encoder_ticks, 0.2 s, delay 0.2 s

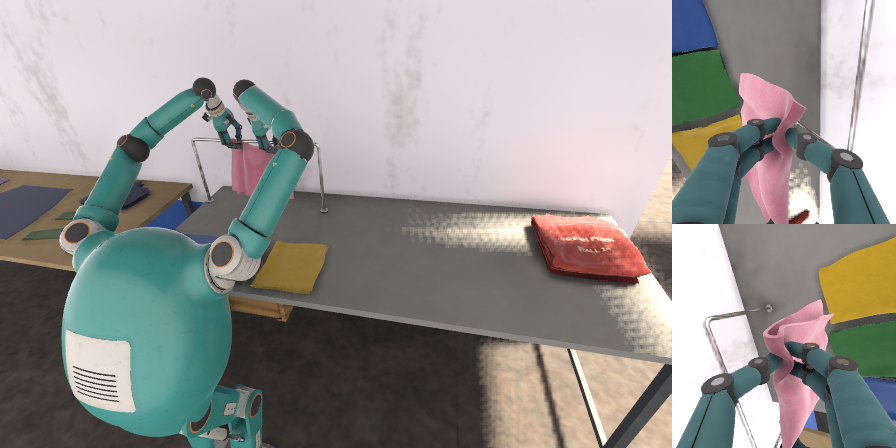R joints 153 59 -94 80 106 -94 -118, 568 -151 1230, 42 -8 -91, -89 18 -42, 2, tips 0 -10 142, 12 9 146, -12 8 146. L joints 139 37 -66 58 -90 101 42, 602 13 1227, 40 -8 -91, 90 -17 41, 2, tips 0 9 143, 12 -10 146, -12 -11 146. Torso joints 415. Base. Camera -531 -678 1683, 80 23 -55, 24 -97 -6
3789,2718,976,2954,3255,981,704,2,0,-10,142,12,9,146,-12,8,146,3627,2469,1301,2710,1027,3193,2530,2,0,9,143,12,-10,146,-12,-11,146,415,0,0,2048

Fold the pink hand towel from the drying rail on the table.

3809,2735,955,3017,3336,934,863,0,0,-4,140,12,0,142,-12,0,142,3606,2458,1320,2701,1081,3228,2430,0,0,0,140,12,-2,143,-12,-2,143,415,0,0,2048
